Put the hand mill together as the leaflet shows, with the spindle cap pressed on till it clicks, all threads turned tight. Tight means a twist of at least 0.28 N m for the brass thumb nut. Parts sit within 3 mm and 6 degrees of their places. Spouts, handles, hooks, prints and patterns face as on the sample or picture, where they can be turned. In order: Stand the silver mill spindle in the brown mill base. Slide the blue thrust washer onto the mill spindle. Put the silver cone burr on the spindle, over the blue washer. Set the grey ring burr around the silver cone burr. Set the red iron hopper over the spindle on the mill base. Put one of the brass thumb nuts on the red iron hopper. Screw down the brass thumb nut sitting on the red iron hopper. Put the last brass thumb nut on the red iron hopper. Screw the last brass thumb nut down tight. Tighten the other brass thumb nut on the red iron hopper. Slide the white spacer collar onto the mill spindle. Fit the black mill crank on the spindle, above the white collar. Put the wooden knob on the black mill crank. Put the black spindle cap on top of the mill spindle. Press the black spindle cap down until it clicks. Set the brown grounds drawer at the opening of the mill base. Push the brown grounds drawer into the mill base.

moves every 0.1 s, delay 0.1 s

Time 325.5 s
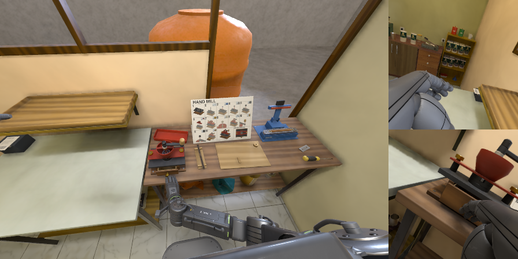C546 R467681314471593521483473595081t512474594i517604595m503604596r489605593l476601575e555628262 L386547302464556575590500544081t513510603i518411604m503411605r489410602l476412586e404492215 E491546

hold
hold
hold
R500500501m500502500
R500500503
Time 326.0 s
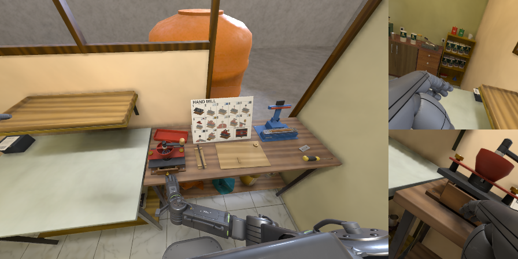C546 R467681315471593521483473595081t512474594i517604595m503604596r489605593l476601575e555628263 L386547302464556575590500544081t513510603i518411604m503411605r489410602l476412586e404492215 E491546

R500499505
R500499505e500499507
R501499505
R501500505m500500499
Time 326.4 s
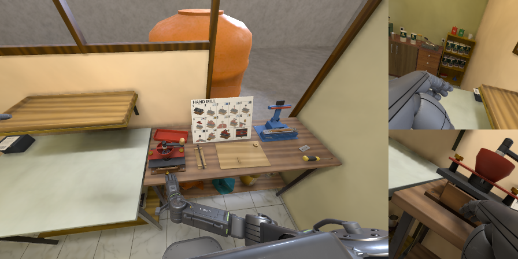C546 R467681316471593521483473595081t512474594i517604595m503605596r489605593l476601575e555627264 L386547302464556575590500544081t513510603i518411604m503411605r489410602l476412586e404492215 E491546

R501500505
R501499505
R500499505
R500499505
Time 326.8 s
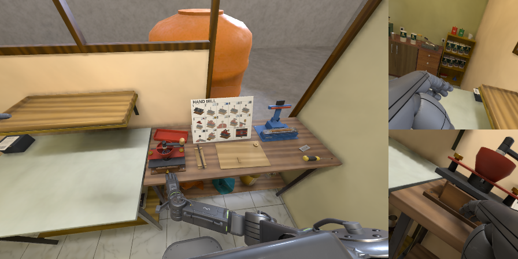C546 R467681318471593521483473595081t512474594i517604595m503604596r489605593l476601575e554627265 L386546302464556575590500544081t513510603i518411604m503411605r489410602l476412586e405492215 E491546

R500499505m500501500
R500500506
Rm500504500
R501500500m500505499
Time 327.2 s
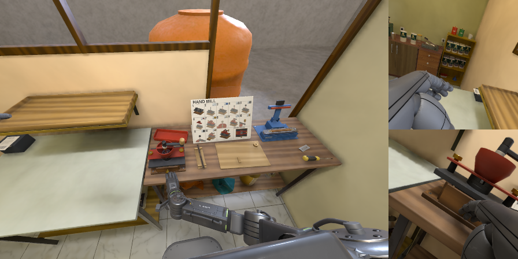C546 R467680320471593522483472595081t512474594i517602596m503600597r489605593l476601575e554627267 L386546302464556575590500544081t513510603i518411604m503411605r489410602l476412586e404492216 E491546

Rm500507498
Ri501503498m500508497
Rm500508497
hold
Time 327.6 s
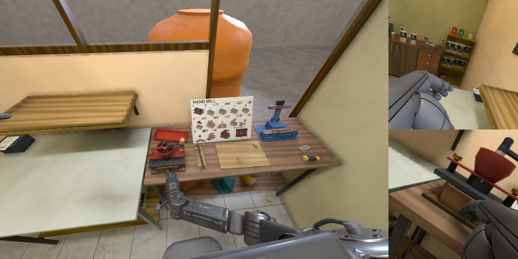C546 R467681319471593522483473595081t512474594i518604595m504602597r489605593l476601575e554627266 L386546302464556575590500544081t513510603i518411604m503411605r489410602l476412586e404492215 E491546

Ri500502499m500508497
R501500499m499508497
R502499494m499509496
R505497486499499501500
R513490475498497504500i500499500
R524482468496495507500m500503498
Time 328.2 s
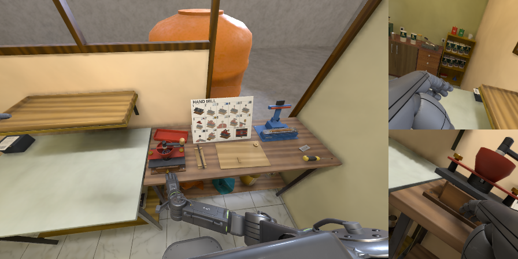C546 R467681317471593521483473595081t512474594i518605594m503608595r489605593l476601575e555627265 L386546302464556575590500544081t513510603i518411604m503411605r489410602l476412586e405492215 E491546

R536471473493492511500i500499501m500496502e560493496
R544462484490490515500m501494502e572483507
R548456495489488517500e577473517
R549454501488487518500m500497501e577465521
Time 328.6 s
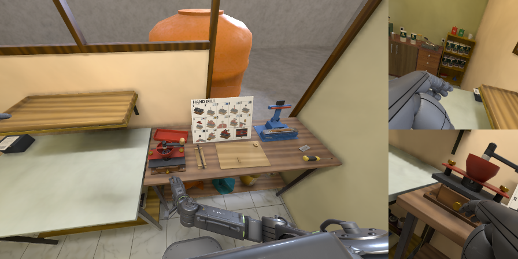C546 R476674309461591514479477595081t512474594i518604595m503607595r489605593l476601575e570626263 L386546302464556575590500544081t513510603i518411604m503411605r489410602l476412586e405492215 E491546

R548455503489488517500e572459522
R544457503489489516500
R536465502492491513500
R526474501494493510500
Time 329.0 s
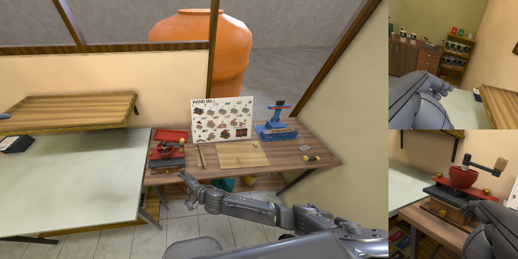C546 R491658309443582495470484594081t512474594i518604595m503604596r489605593l476601575e596612270 L386546302464556575590500544081t513510603i518411604m503411605r489410602l476412586e404492215 E491546

hold
R507493500
hold
hold
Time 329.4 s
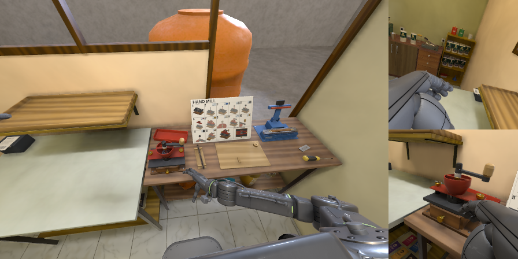C546 R495653309438578490466486593081t512474594i518604595m503604596r489605593l476601575e601608271 L386546302464556575590500544081t513510603i518411604m503411605r489410602l476412586e404492215 E491546

hold
hold
hold
hold
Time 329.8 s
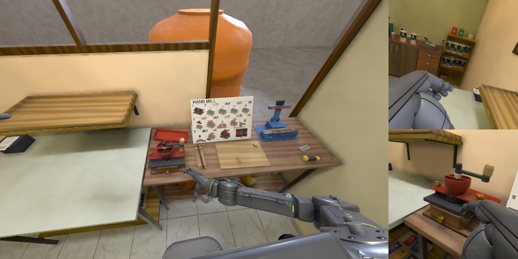C546 R496653309438578489466486593081t512474594i518604595m503604596r489605593l476601575e601607271 L386546302464556575590500544081t513510603i518411604m503411605r489410602l476412586e404492215 E491546

hold
hold
hold
R500500499
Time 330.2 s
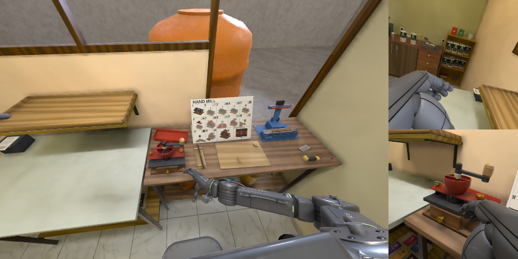C546 R496653309438578489466486593081t512474594i518604595m503604596r489605593l476601575e601607271 L386546302464556575590500544081t513510603i518411604m503411605r489410602l476412586e404492215 E491546

done
